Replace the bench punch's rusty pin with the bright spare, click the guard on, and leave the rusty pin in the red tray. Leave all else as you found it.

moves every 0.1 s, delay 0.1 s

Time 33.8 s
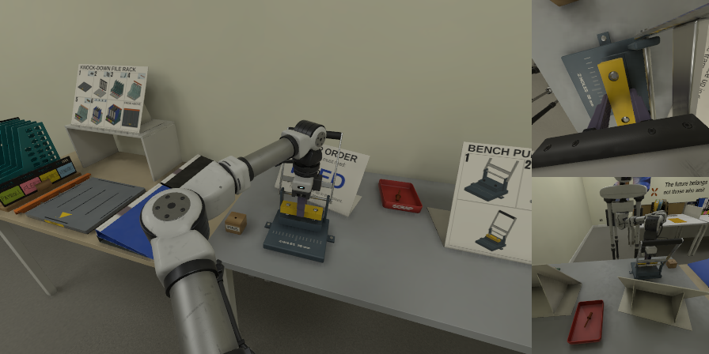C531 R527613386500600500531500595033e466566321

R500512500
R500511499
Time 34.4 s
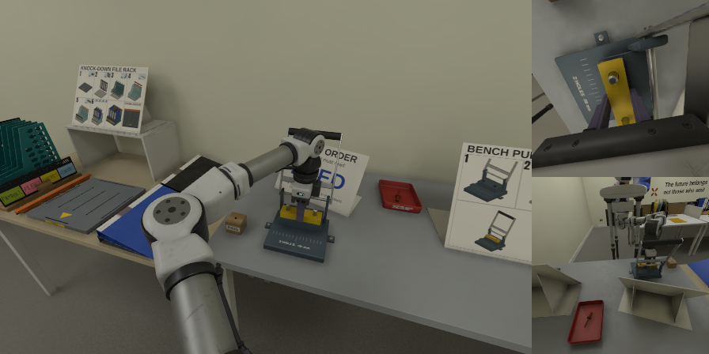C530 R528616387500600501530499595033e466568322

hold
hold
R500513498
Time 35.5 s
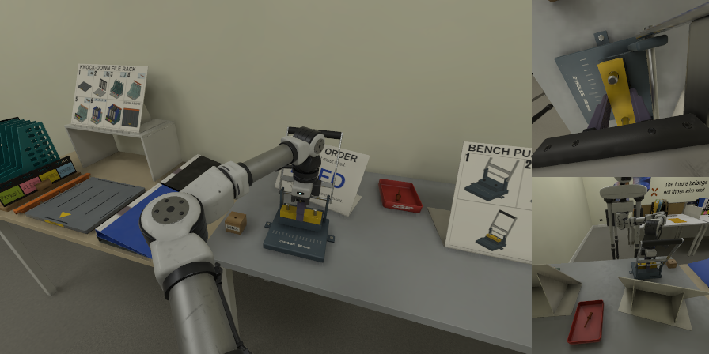C531 R527615386500600501530499595033e465567321

R500497498499500500512
hold
hold
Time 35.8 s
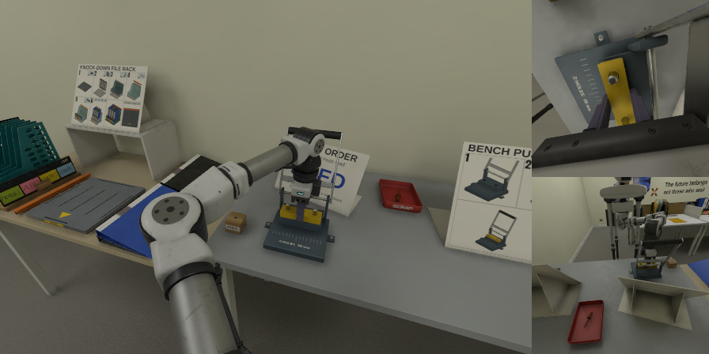C531 R527615386500600501530499595034e465567321

hold
R500499500
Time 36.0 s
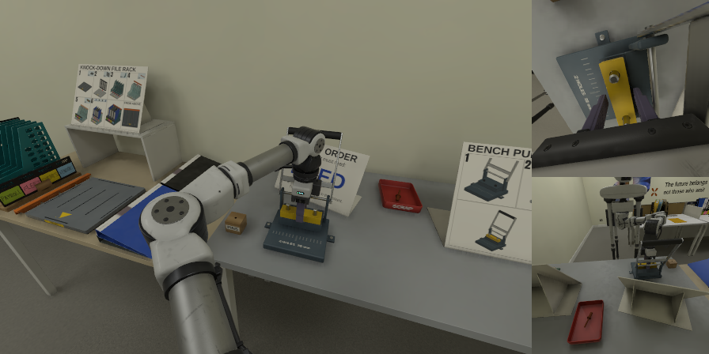C530 R527615386500600500530499595045e465567321

hold
hold
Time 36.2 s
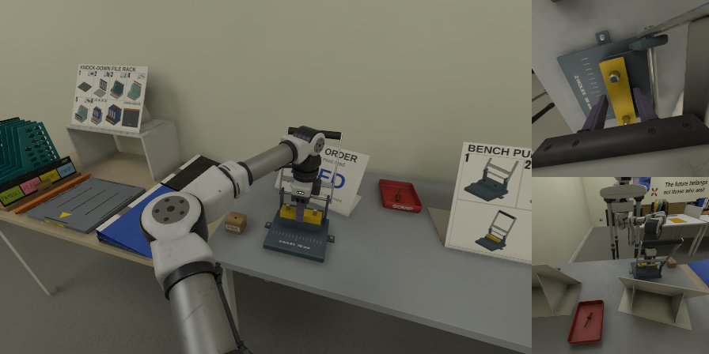C531 R527615386500600500530500595045e465567321

hold
R500494500
R500486500
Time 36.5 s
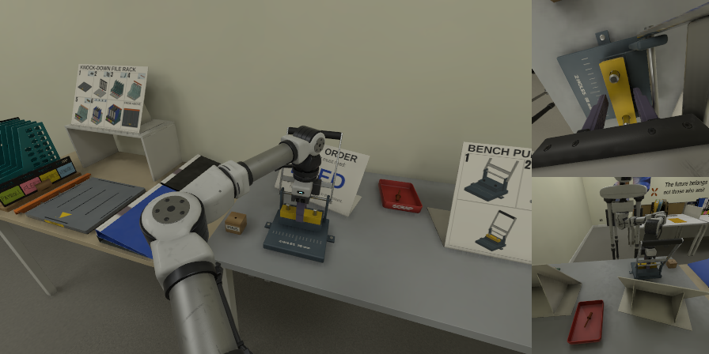C531 R527614386500600500530500595045e466566321

R500474500
R499465499500500500512
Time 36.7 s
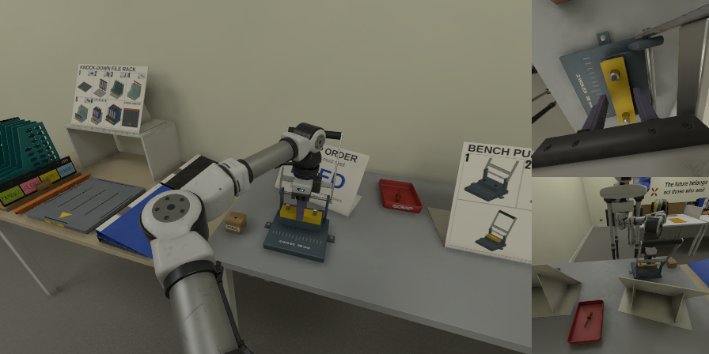C531 R527610386500600500531500595045e466564321

R497460492
R495462483500500500536
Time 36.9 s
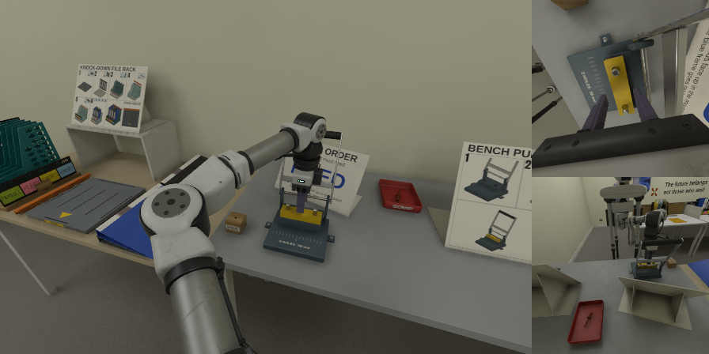C531 R527602385501600500531500595045e467559319

R491469472
R487477464500500500540
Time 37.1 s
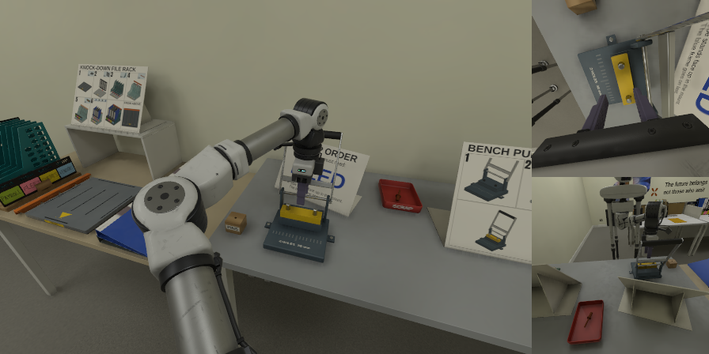C531 R526595382501600500531500595045e466557318

R487481462500500500540
R489483465499500500536
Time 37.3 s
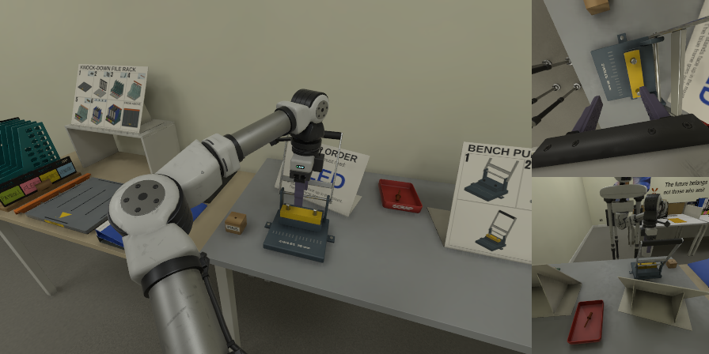C531 R523589373500600501531499595080e458553311

R492488474
R495493484
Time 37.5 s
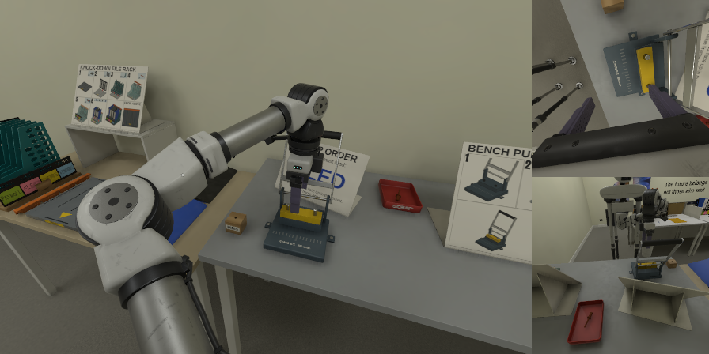C530 R521586365500600500531499595109e454552308

R497497492
hold
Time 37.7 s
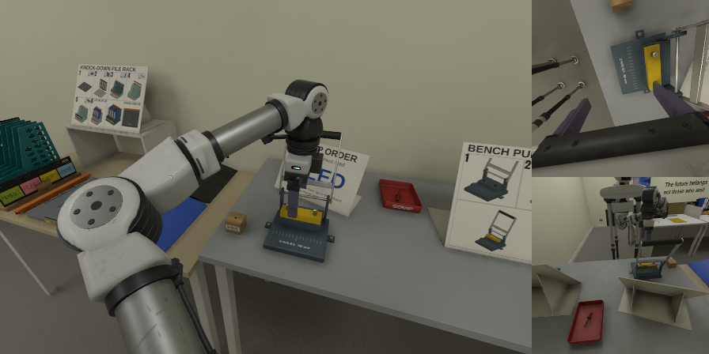C531 R520585363500600500531500595109e453551306

hold
hold
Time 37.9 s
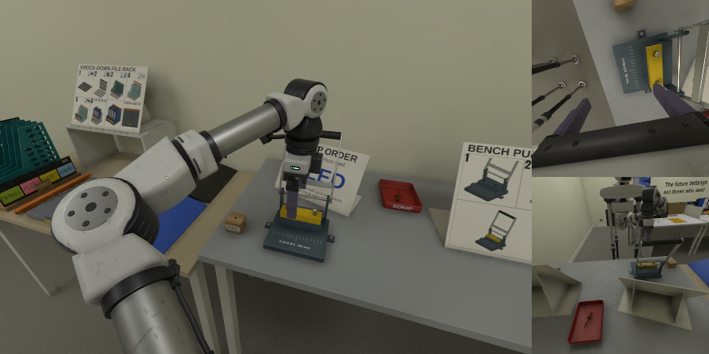C531 R520584362500600500531500595109e453551306

hold
hold
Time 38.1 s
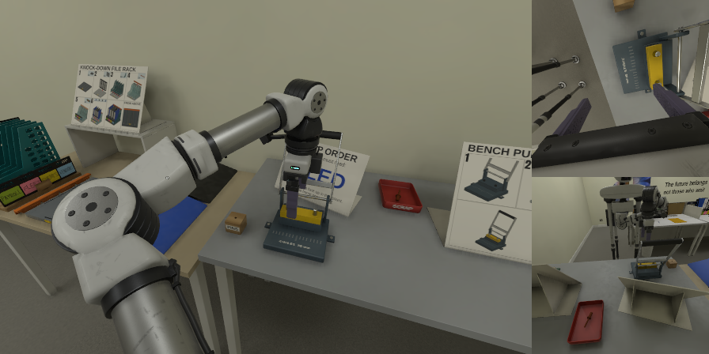C531 R520584362500600500531500595109e453551306

hold
hold
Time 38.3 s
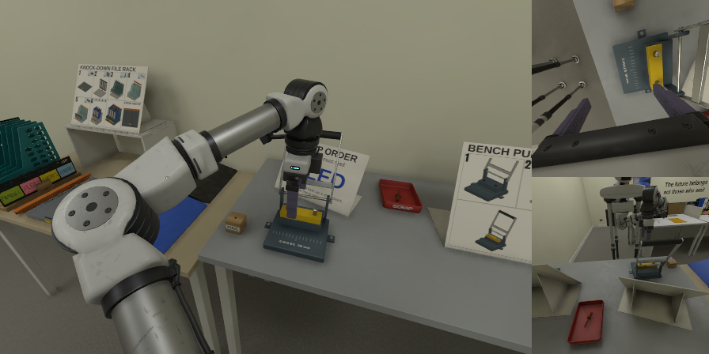C531 R520585362500600500531500595109e453551306

hold
hold
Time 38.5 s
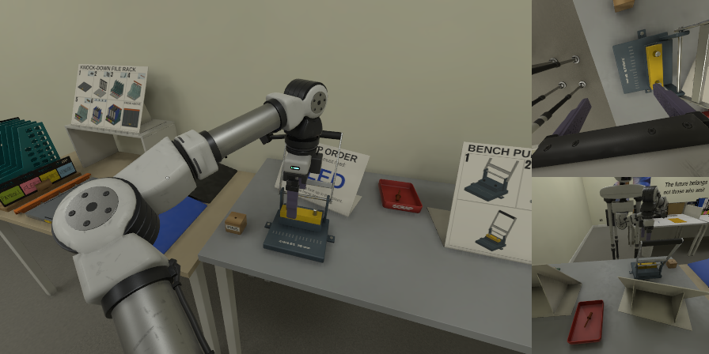C531 R520585362500600500531500595109e453551306

hold
hold
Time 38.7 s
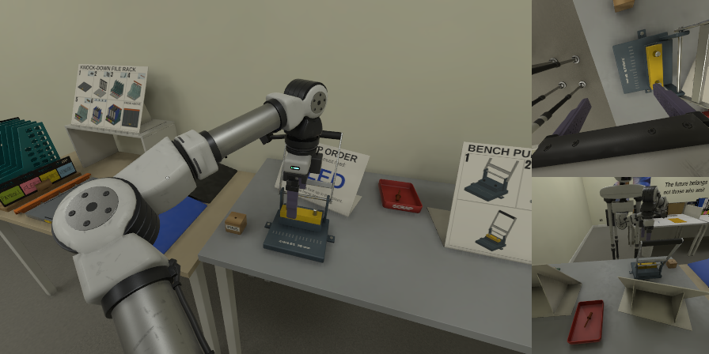C531 R520585362500600500531500595109e453551306

done
